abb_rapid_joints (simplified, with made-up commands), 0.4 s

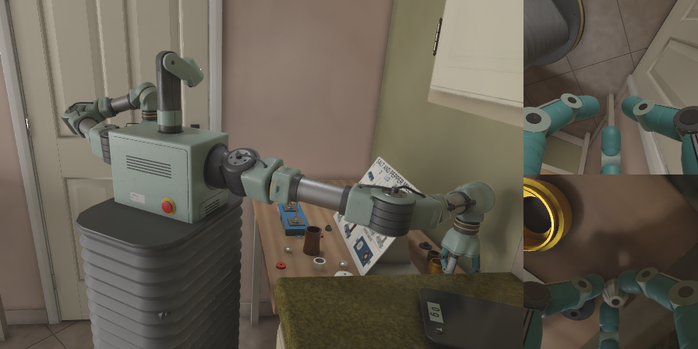R joints 120 96 -120 64 -126 107 -107, 258 -754 33, 0 0 -100, -75 -66 0, 18, tips 0 -15 144, 16 7 145, -17 8 145. L joints 94 73 -65 136 -120 139 104, 300 325 186, 0 0 -100, 1 100 0, 23, tips 0 20 147, 17 -10 147, -17 -10 147. Torso joints 297. Base. Camera -746 -648 605, 85 41 -33, 44 -89 4
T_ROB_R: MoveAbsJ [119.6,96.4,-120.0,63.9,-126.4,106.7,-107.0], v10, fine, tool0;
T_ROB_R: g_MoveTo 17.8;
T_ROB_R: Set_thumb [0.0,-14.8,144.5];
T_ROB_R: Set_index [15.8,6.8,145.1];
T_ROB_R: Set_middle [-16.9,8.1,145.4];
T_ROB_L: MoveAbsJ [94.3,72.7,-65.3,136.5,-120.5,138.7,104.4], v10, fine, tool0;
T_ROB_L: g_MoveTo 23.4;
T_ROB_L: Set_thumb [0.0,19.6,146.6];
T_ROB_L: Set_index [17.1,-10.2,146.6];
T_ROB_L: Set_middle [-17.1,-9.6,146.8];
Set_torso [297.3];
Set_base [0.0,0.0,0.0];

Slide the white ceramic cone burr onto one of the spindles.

T_ROB_R: MoveAbsJ [118.2,91.8,-101.7,64.0,-146.4,131.9,-116.3], v300, fine, tool0;
T_ROB_R: g_MoveTo 2.8;
T_ROB_R: Set_thumb [0.0,-14.7,144.5];
T_ROB_R: Set_index [10.5,6.0,142.9];
T_ROB_R: Set_middle [-11.0,6.6,143.3];
T_ROB_L: g_MoveTo 23.7;
T_ROB_L: Set_thumb [0.0,20.2,146.2];
T_ROB_L: Set_index [17.6,-10.0,147.2];
T_ROB_L: Set_middle [-16.9,-9.6,146.9];
